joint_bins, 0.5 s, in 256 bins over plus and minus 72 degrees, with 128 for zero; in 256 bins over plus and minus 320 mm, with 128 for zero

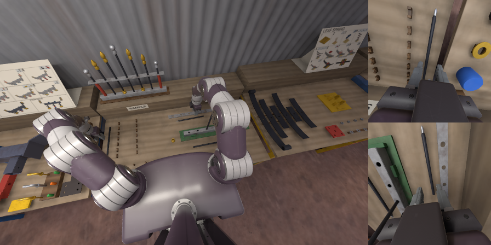R joints 1 48 46 51 0 36 -94, 518 -200 106, -1 0 -100, 100 4 -1, 35. L joints 39 57 30 57 0 35 141, 434 492 102, 0 0 -100, 1 100 0, 35. Torso joints 768. Base. Camera 8 -11 906, 47 -10 -88, -19 -98 0

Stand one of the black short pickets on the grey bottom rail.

128 128 128 128 128 128 128 96 126 150 124 114 128 124 131 96 128 128 128 128
